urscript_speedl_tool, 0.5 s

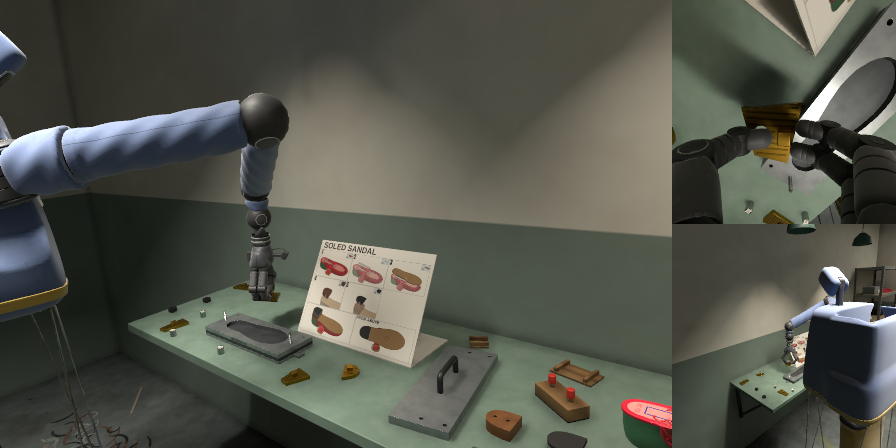R -270 519 1464, -3 100 2, -18 2 -98, 23, tips 0 -25 160, 15 23 161, -15 18 161. Base. Camera 620, -2 20 98, 100 8 0

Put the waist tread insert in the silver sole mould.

speedl(in_tool([-0.011, 0.081, -0.004, 0.02, 0.00, -0.95]), a=5)
rq_move(240)
set_thumb([0.000, 0.000, 0.000])
set_index([0.000, 0.000, 0.000])
set_middle([0.000, 0.000, 0.000])
set_base([0.000, 0.000, 0.000])
